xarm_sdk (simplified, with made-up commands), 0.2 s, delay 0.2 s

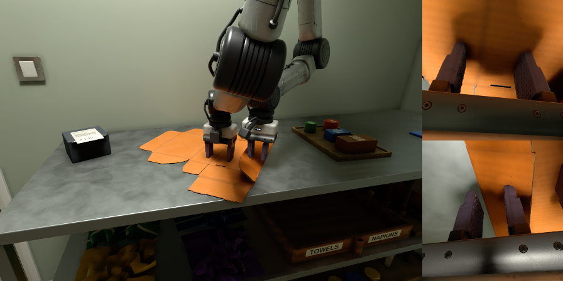R 110 3 42, 1 0 -100, 99 -17 1, 28. L 231 -19 15, 0 0 -100, -99 17 0, 60. Base. Camera 91 676 347, 22 -90 -37, -97 -24 0
right.set_servo_cartesian([110.3, 3.4, 42.2, 179.6, -0.1, 80.5])
right.set_gripper_position(258)
left.set_servo_cartesian([230.6, -19.2, 14.8, -180.0, 0.0, -99.5])
left.set_gripper_position(541)
base.move(0.0, 0.0, 0.0)

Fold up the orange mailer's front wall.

right.set_servo_cartesian([94.4, 4.8, 53.4, 180.0, -0.1, 80.6])
right.set_gripper_position(267)
left.set_servo_cartesian([228.8, -18.4, 6.8, -179.9, 0.1, -99.4])
left.set_gripper_position(542)
base.move(0.2, 0.1, 0.0)
